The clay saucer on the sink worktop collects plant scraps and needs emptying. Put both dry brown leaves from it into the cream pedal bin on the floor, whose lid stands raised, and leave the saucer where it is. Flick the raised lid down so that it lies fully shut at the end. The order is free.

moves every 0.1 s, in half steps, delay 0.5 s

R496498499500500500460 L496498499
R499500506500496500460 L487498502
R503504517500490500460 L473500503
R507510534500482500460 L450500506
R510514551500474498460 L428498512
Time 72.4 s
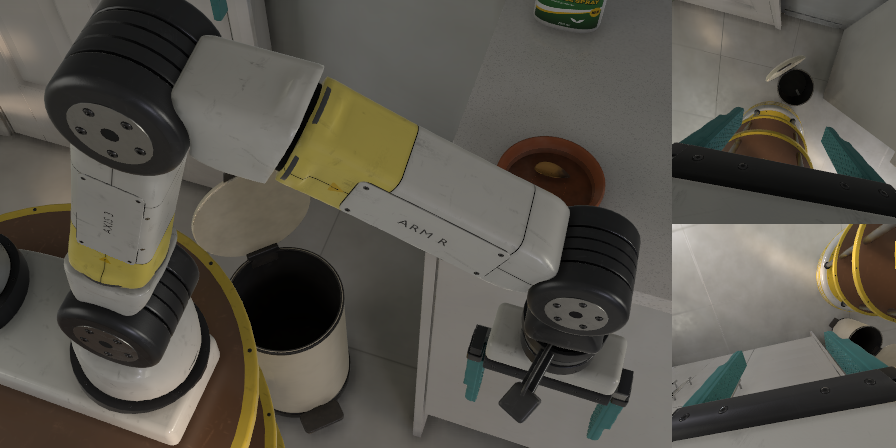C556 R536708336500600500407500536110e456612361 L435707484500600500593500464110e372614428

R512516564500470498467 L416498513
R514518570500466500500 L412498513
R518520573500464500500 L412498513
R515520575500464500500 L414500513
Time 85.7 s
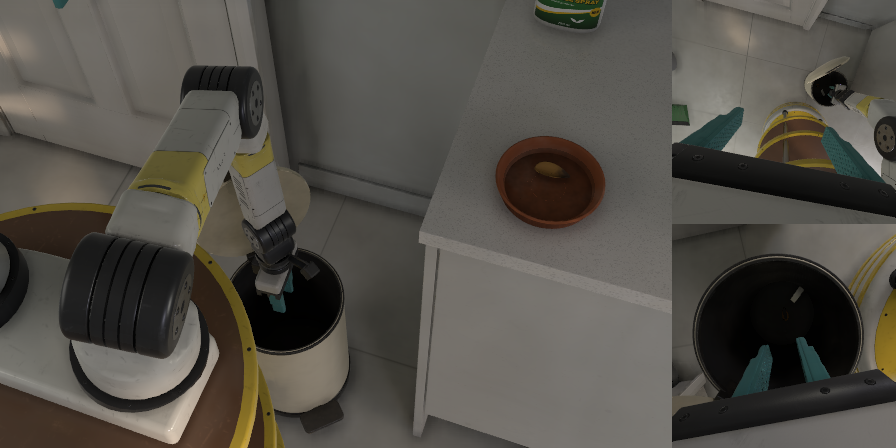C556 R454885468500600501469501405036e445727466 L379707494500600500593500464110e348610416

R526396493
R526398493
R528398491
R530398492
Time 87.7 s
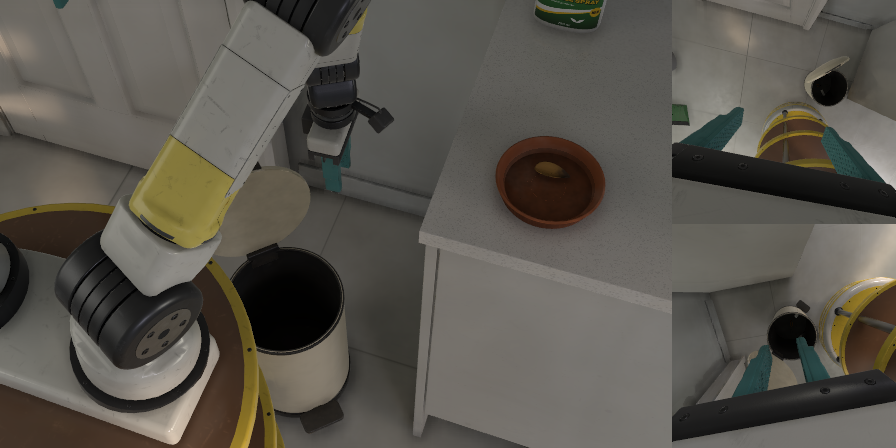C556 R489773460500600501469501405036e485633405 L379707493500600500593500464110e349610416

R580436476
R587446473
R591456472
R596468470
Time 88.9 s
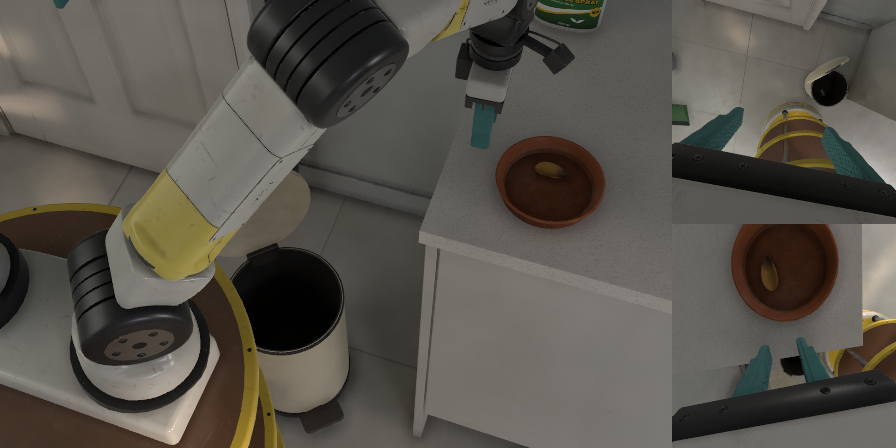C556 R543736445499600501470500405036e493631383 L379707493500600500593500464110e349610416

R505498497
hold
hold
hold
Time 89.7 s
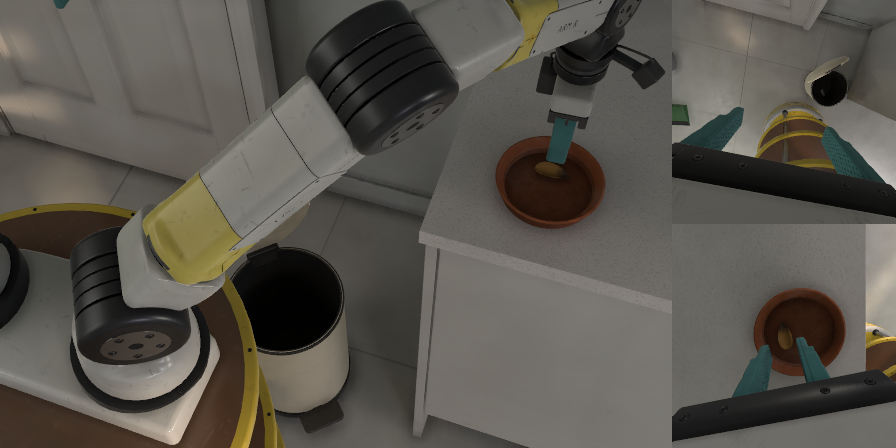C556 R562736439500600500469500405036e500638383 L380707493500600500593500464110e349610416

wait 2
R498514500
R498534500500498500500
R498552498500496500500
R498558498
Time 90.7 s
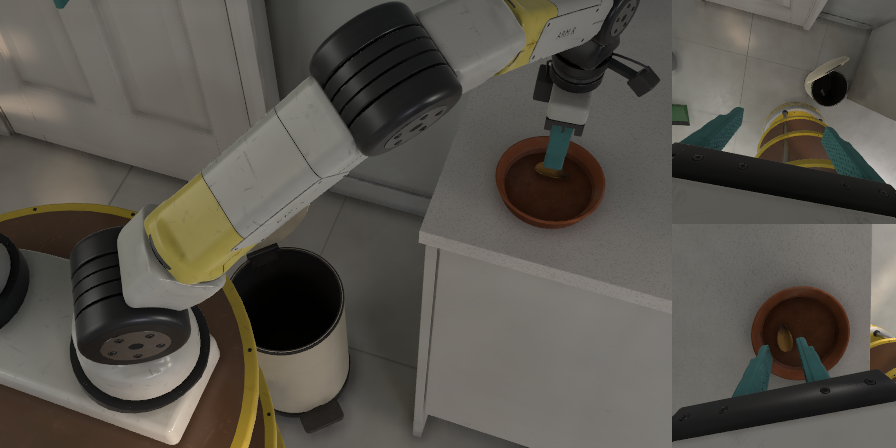C556 R562744439500600500471500404036e502640384 L380707493500600500593500464110e349610416

hold
R498498498500500500497
hold
hold
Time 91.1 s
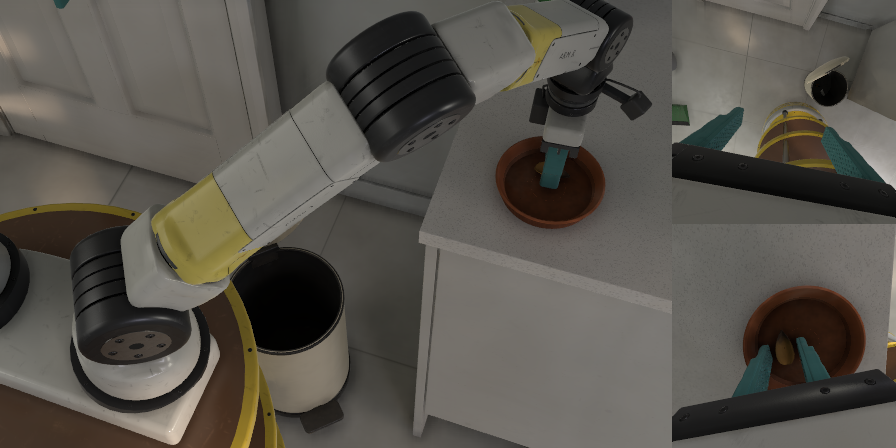C556 R561751439500600500471500404036e504643385 L380707493500600500593500464110e349610416

hold
R498498500500500498497
hold
R498496500500500500497
hold
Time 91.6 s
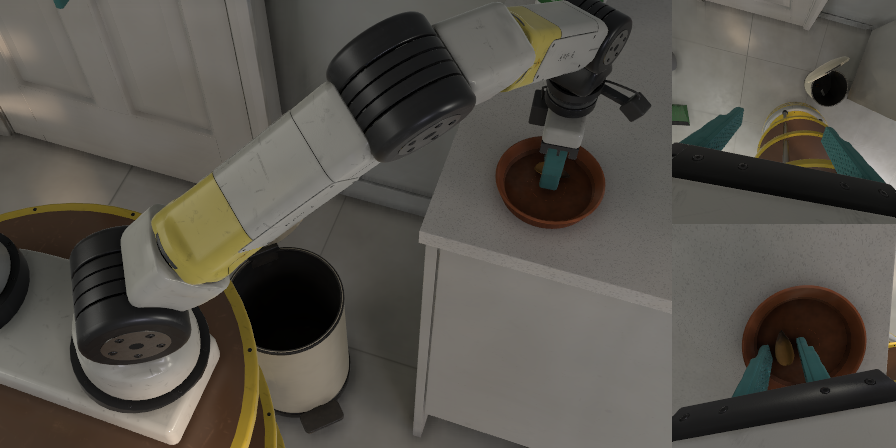C556 R562751439500600500471500404035e504643384 L380707493500600500593500464110e349610416

R496498499500500500497
hold
R498498498500500500497
hold
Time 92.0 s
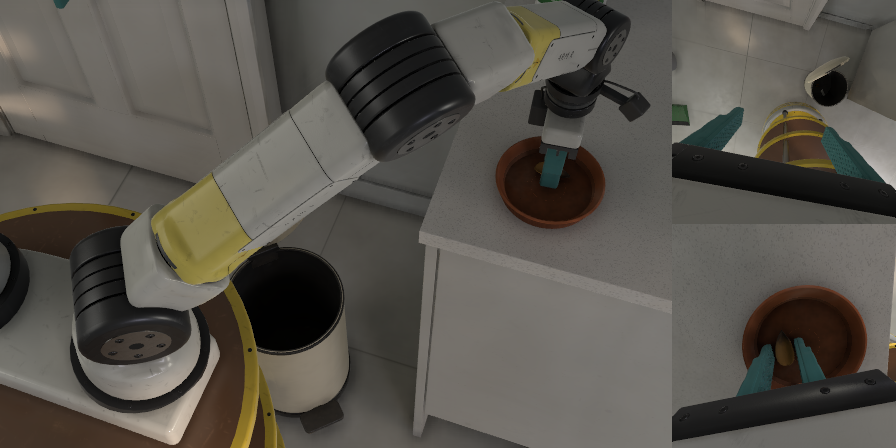C556 R562751439500600500471500404027e504643385 L380707493500600500593500464110e349610416

R498496500
R498484500500500500497
R496470499
R492452500
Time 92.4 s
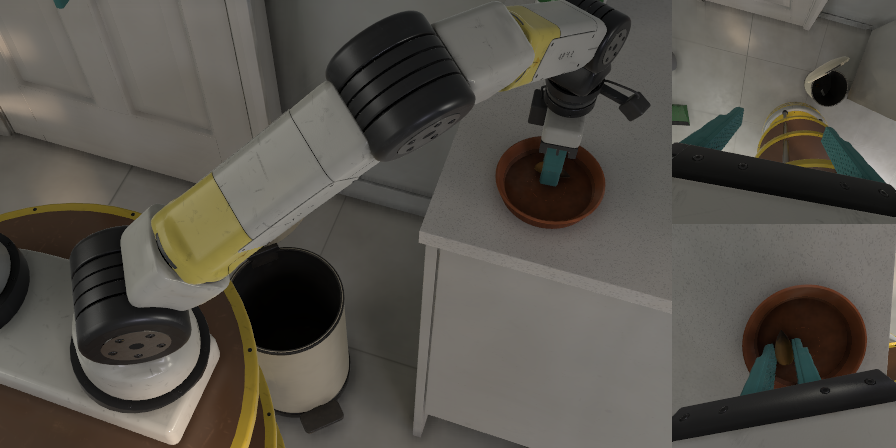C556 R561751439500600500471500404023e504643385 L380707493500600500593500464110e349610416

R487440502e484480491
R485450503
R485466501
R489482502
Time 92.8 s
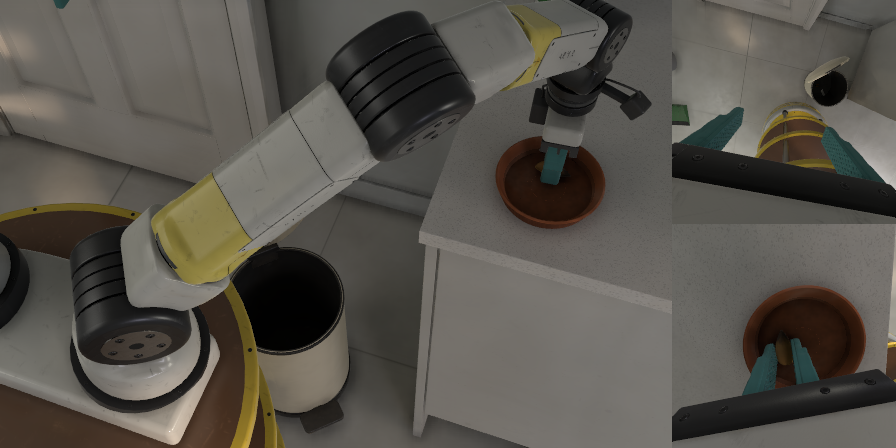C556 R562748439500600500471500404022e503642384 L380707493500600500593500464110e349610416

hold
hold
hold
hold
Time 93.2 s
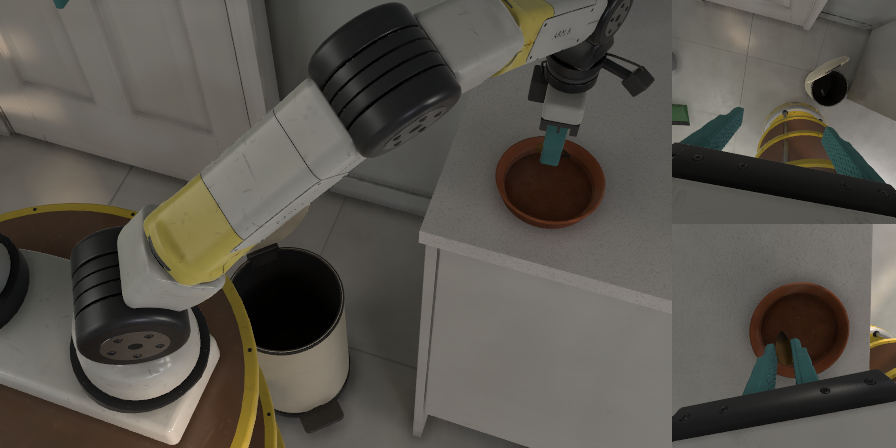C556 R559738440500600500471500404021e499637383 L380707493500600500593500464110e349610416

R483498503
R463496509500502500500
R439494518500504500500
R418496524500508500500
R405500528500508500500
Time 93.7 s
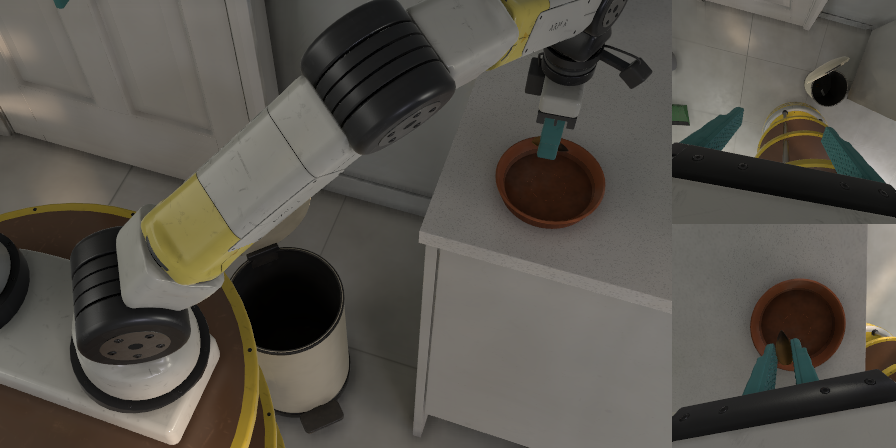C556 R559737440500600500471500404021e499637383 L380707493500600500593500464110e349610416

R400504529500508500500
R400510531500508500500
R400516529500508500500
R403528527500508500500
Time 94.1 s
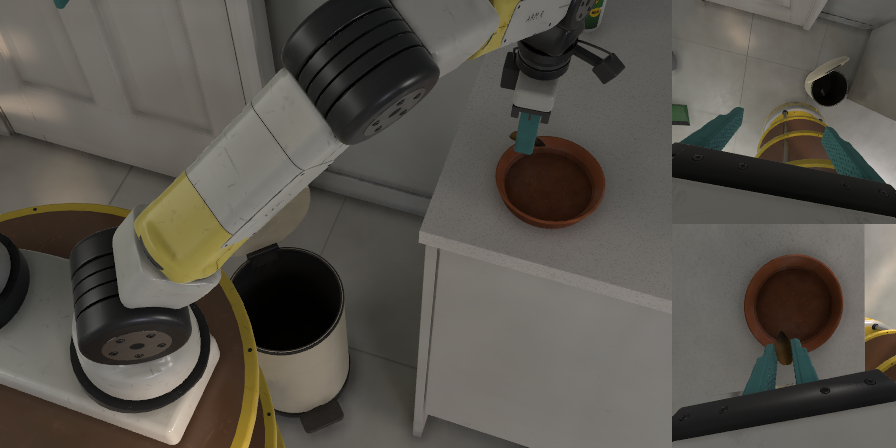C556 R546736444500600500468500405021e493632383 L380707493500600500593500464110e349610416

R407538526500508500500
R413550525500508502500
R418560522502508502500
R425570519502510500500
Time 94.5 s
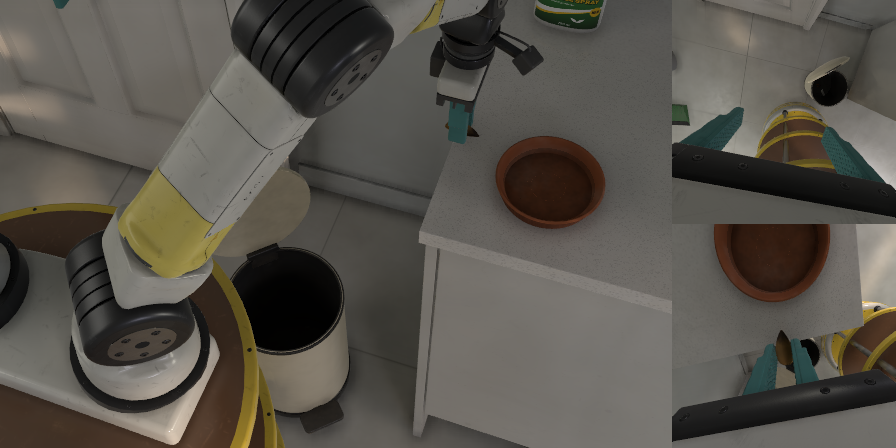C556 R524739451500600500462500408021e484626386 L379707493500600500593500464110e349610416

R431576517500510500500
R438580516500508500500
R444584513500508500500
R447588512502508500500
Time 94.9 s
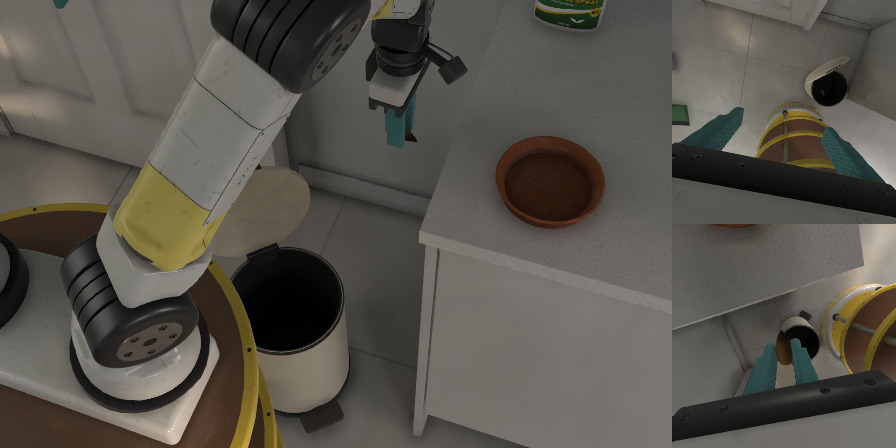C556 R505750456500600500456500410021e482626392 L379707493500600500593500464110e349610416

R449590510502508500500
R455590509500508500500
R458592508500508500500
R460594508502508498500
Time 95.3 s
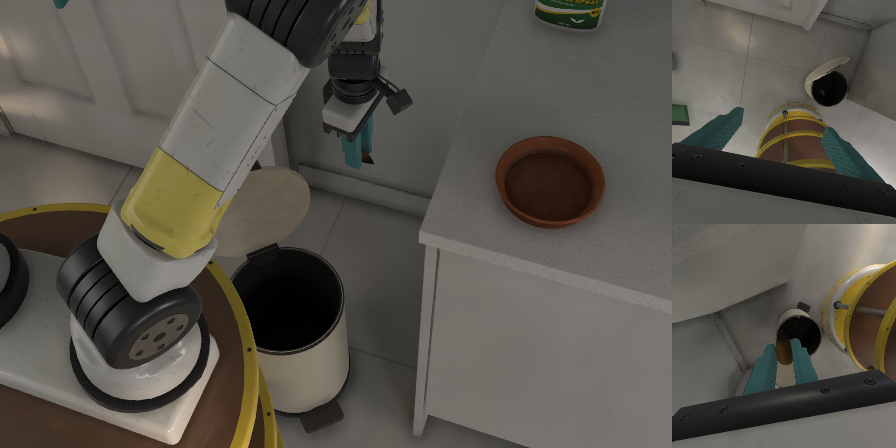C556 R490771460500600500449500414021e484632406 L379707493500600500593500464110e349610416

R460594508502508498500
R462594507500508500500
R466596505500508500500
R468598506500508498500
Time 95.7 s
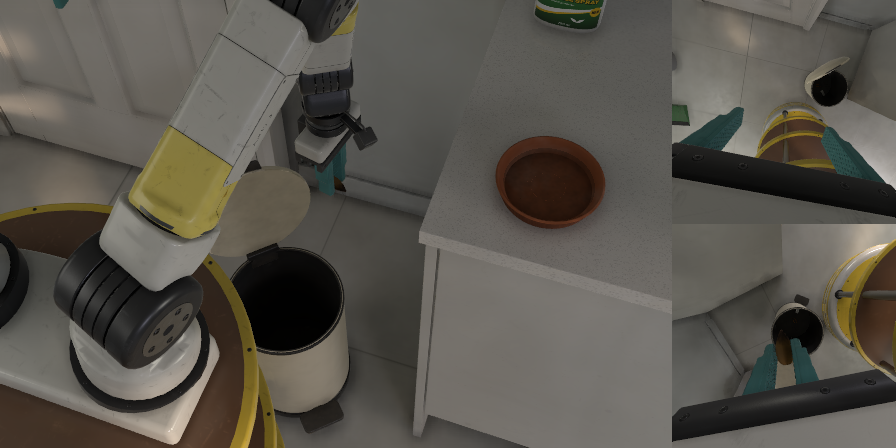C556 R480793463500600500443500418021e482642424 L379707493500600500593500464110e348610416

R468598506500510498500
R470596506502510498500
R471596504502508500500
R473598505500508500500
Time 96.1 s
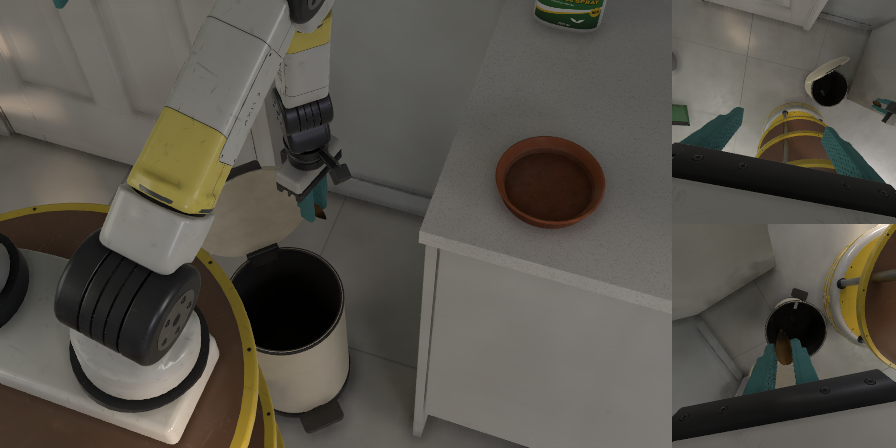C556 R473812464499600500439499421021e473658444 L379707494500600500593500464110e348610416

R474600505500508498500
R474600505502508498500
R475598503502508500500
R477598501502508500500
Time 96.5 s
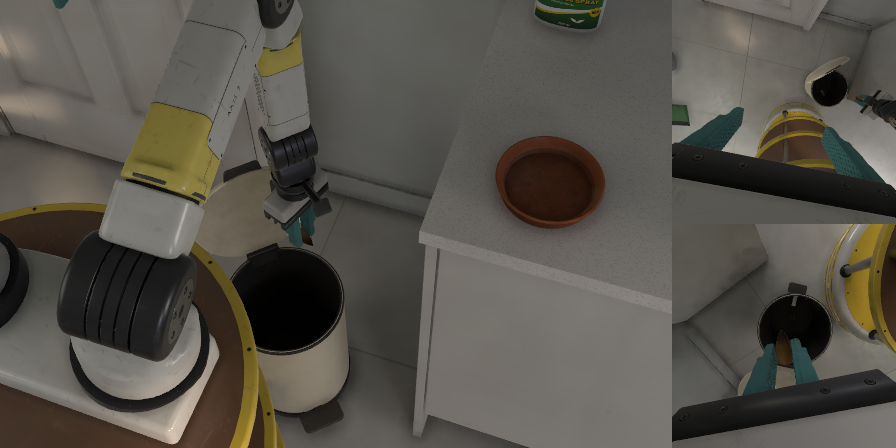C556 R466834466500600500434500425021e461678459 L379707494500600500593500464110e348610416

R479600502502508500500
R481602504500508498500
R483600503500510498500
R485594501502508500500
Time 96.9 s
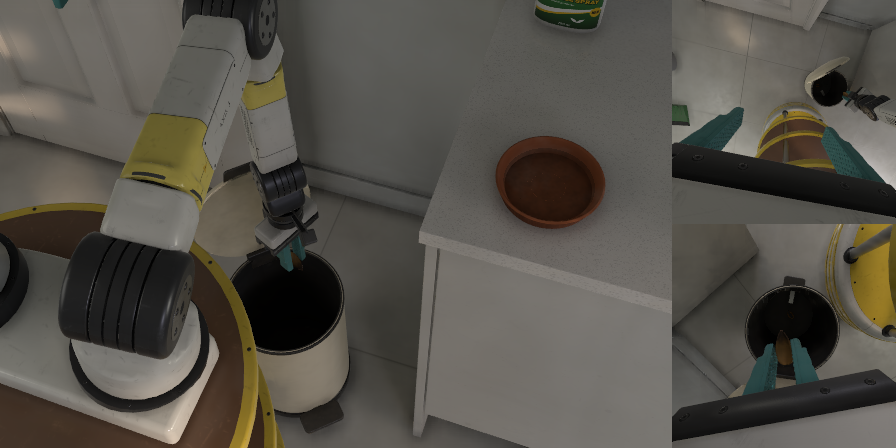C556 R460860467500600500428500430021e454701466 L379707494500600500593500464110e348610416

R491586502502506500500
R496564501502506500500
R498540500502504500515
R498520498
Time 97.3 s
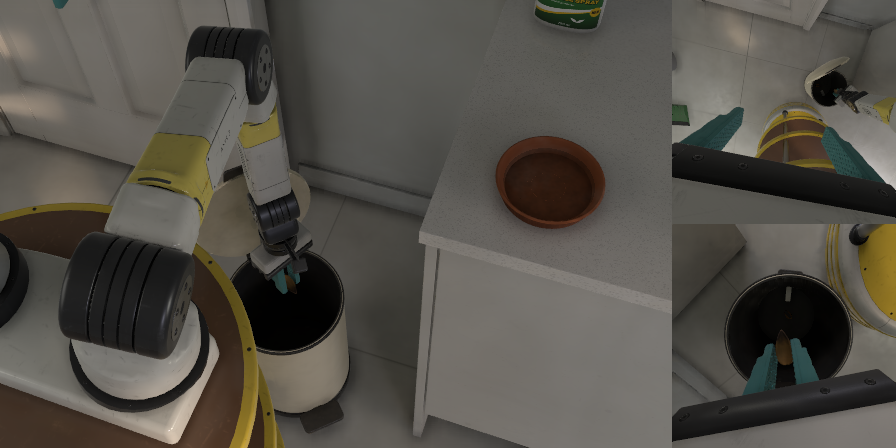C556 R456880468500600499424500435021e450724465 L379707494500600500593500464110e348610416

hold
R500498500
hold
hold
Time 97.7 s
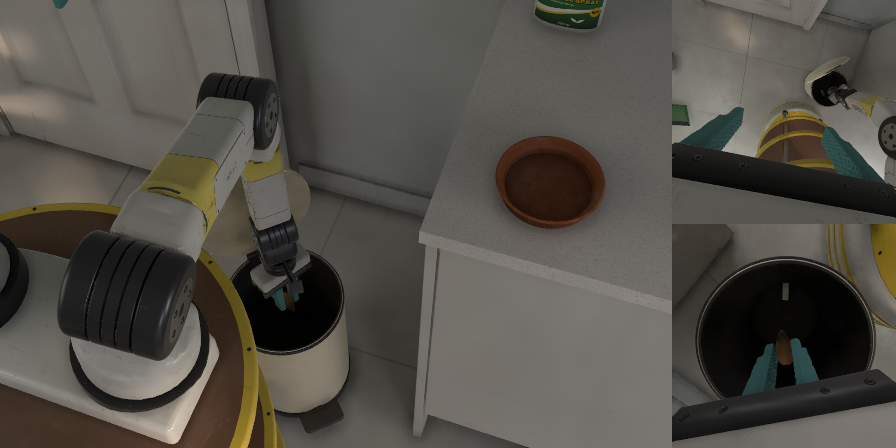C556 R455896468500600500422500438021e452739461 L379707494500600500593500464110e348610416

hold
hold
hold
R502500498
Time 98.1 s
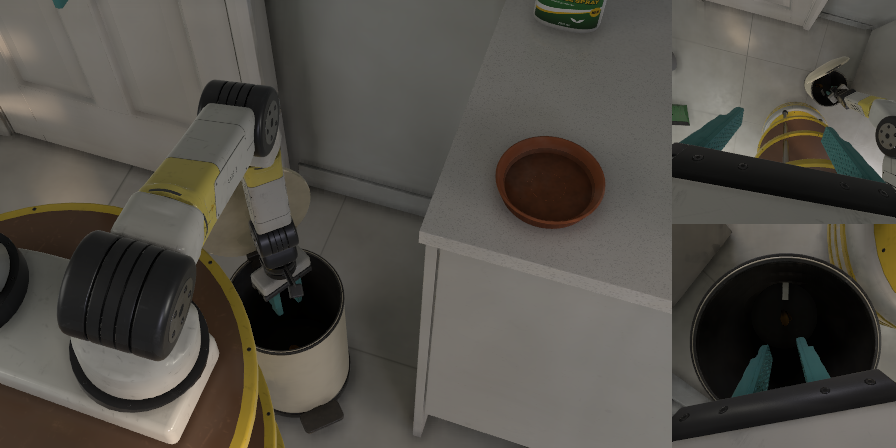C556 R455896468500600500422500438036e451740460 L379707494500600500593500464110e348610416

hold
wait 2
R498484502500502498500
R497464504
R496440507502504500500
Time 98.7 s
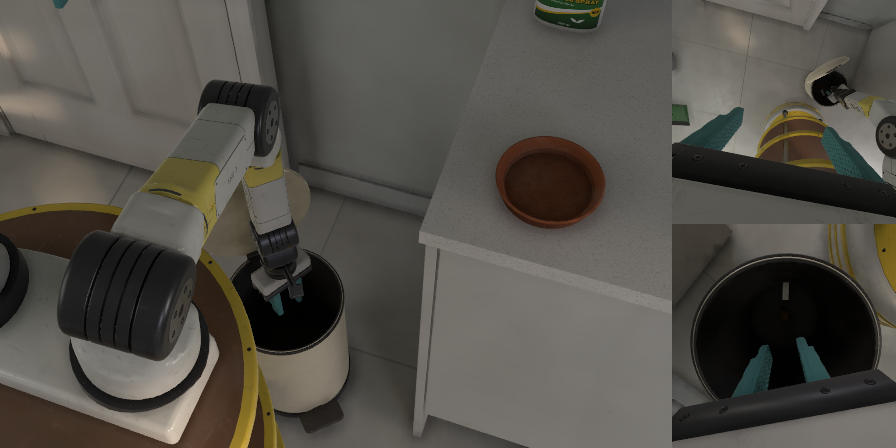C556 R455896468500600500422500438036e452740460 L379707494500600500593500464110e348610416

R494420511504506501500
R491406513504506501500
R491400513502506500500
R493398513502506500500
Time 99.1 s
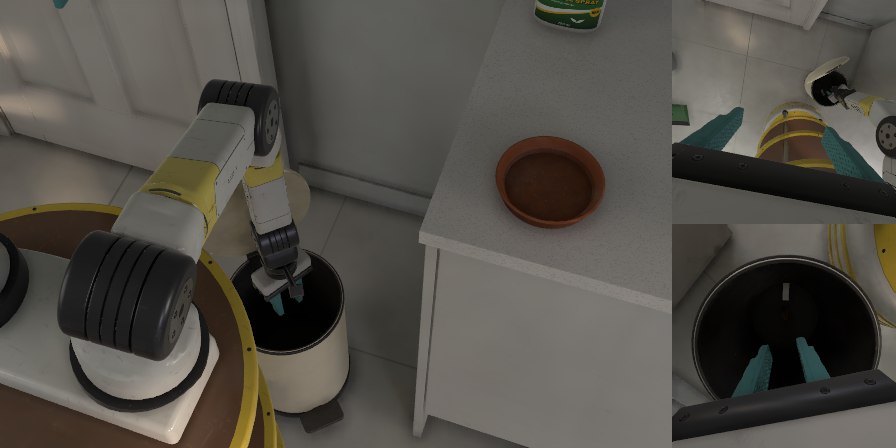C556 R454892468501600500421501439036e450737462 L379707494500600500593500464110e348610416

R491398513504506501500
R491400513504508501500
R493400513502508502500
R493398515502506502500
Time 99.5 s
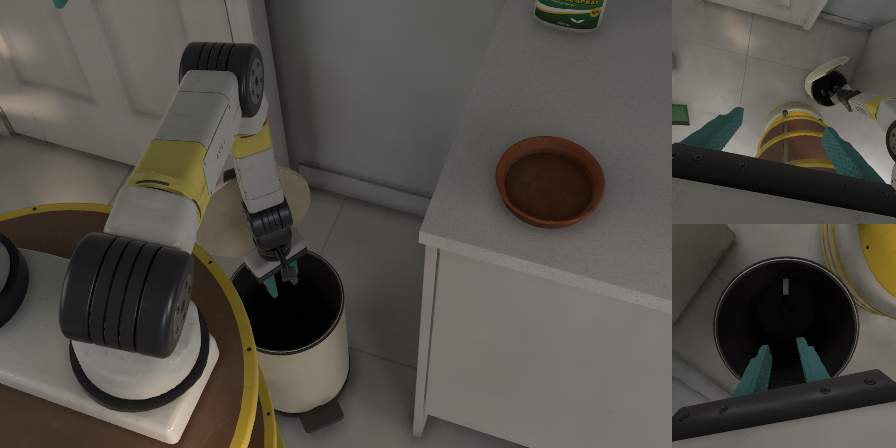C556 R453873471500600503418502443036e446717467 L379707494500600500593500464110e348610416

R490400518502506500500
R484404527504506501500
R482408539504506501500
R475420554502508500500
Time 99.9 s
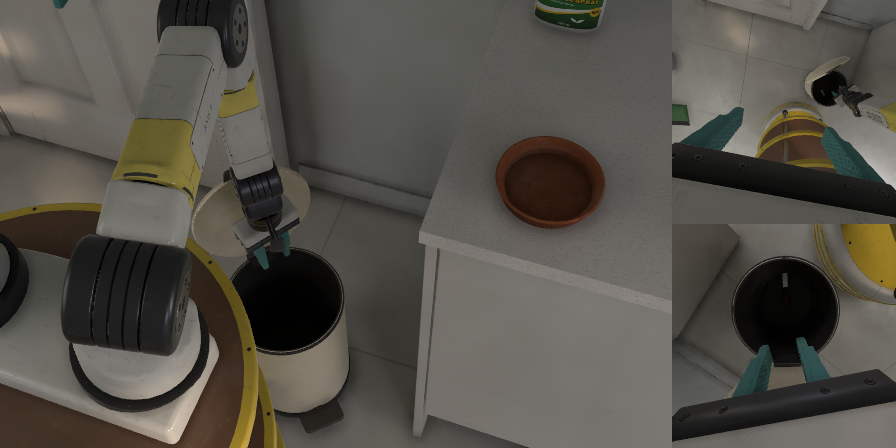C556 R451853474500600506415503447036e445694467 L379707494500600500593500464110e348610416

R470434567502508500500
R465452581504506501500
R462470588504506501500
R461484592504508501500e494520509
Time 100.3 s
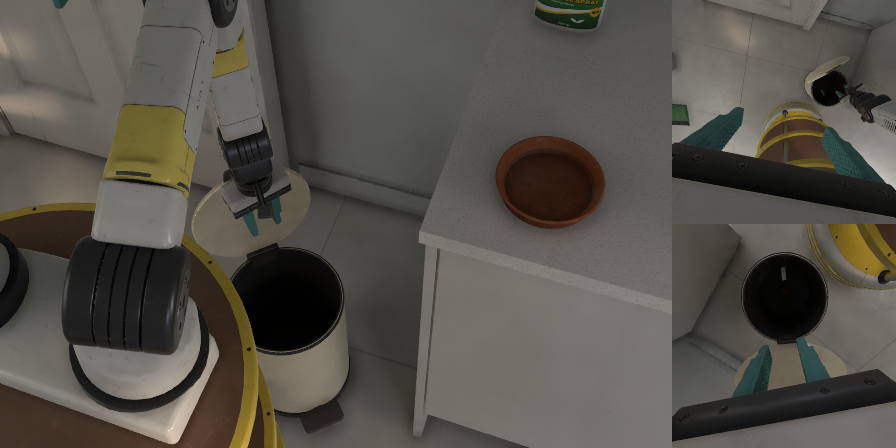C556 R449831480500600509413504451036e445673462 L379707494500600500593500464110e348610416

R461498590504506501500e493536515
R467524583504506501500
R469548571
R481570541502502500500
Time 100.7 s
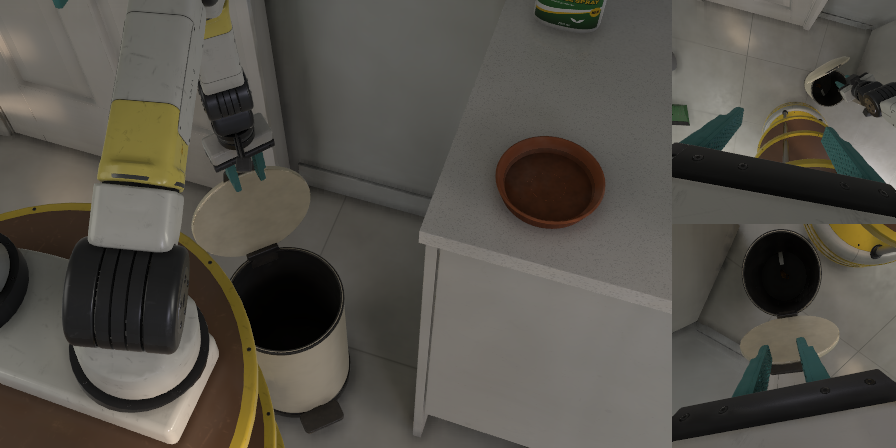C556 R441818496500599511410505456036e442667460 L379707494500600500593500464110e348610416

R493578515
R500564502
R500542498
R501520496
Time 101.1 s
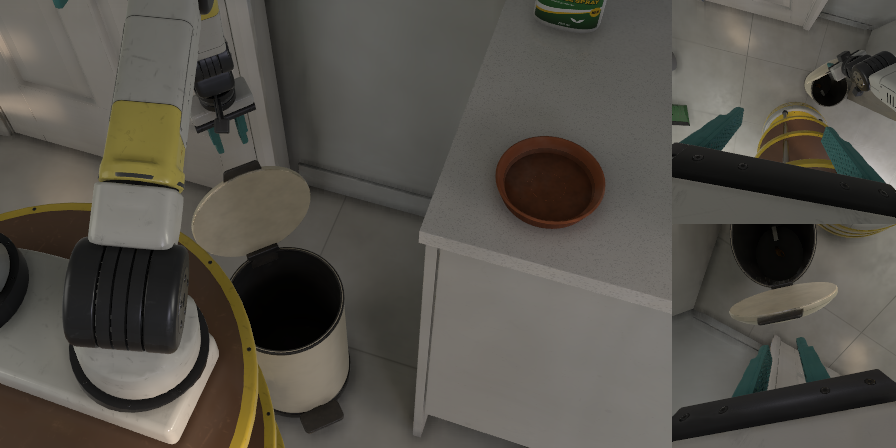C556 R433822517500599513408505461036e440679464 L379707494500600500593500464110e348610416

hold
hold
hold
hold
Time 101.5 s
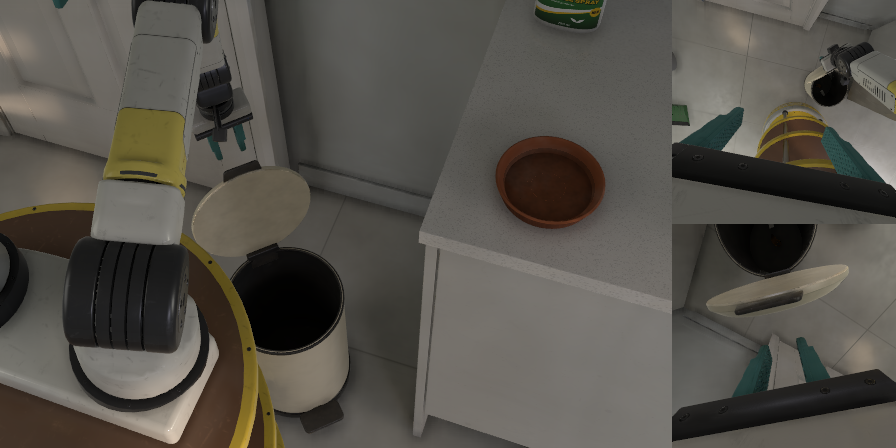C556 R432836520500599513408505461036e438692467 L379707494500600500593500464110e348610416

hold
R505498487
R512498472498500500500
R520500451496500499500
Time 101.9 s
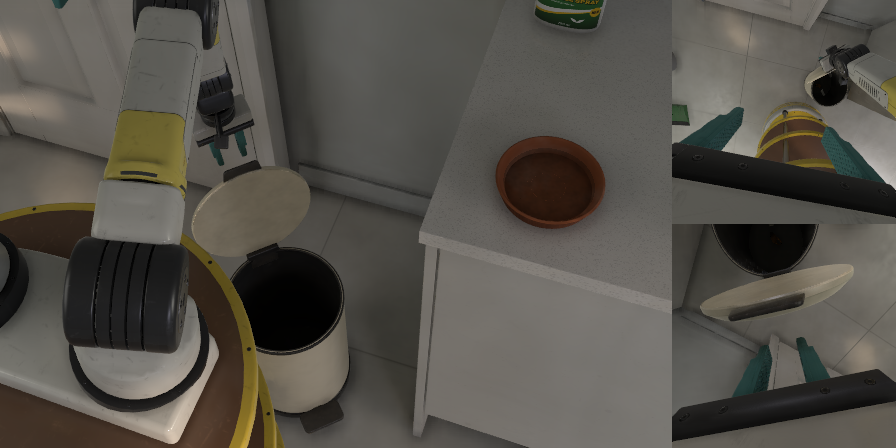C556 R432837519500599514408506461036e438693467 L379707494500600500593500464110e348610416

R526500434494500501500
R530500422492500500500
R536504415492500500500
R536506411492500500500
R536508411490500500500
